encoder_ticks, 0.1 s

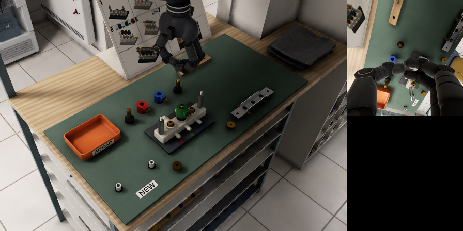R joints 121 20 -122 95 -71 27 -32, 806 -92 153, -2 -4 -100, -98 -22 3, 0, tips 0 -12 158, 15 11 160, -15 8 159. Torso joints 605. Base. Camera 298 534 785, 44 -54 -72, -75 -66 4
3426,2280,661,3126,1245,2360,1679,0,0,-12,158,15,11,160,-15,8,159,605,0,0,2048

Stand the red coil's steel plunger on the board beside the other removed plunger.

3422,2296,630,3087,1245,2362,1623,0,0,-11,157,15,8,159,-15,7,159,605,0,0,2048
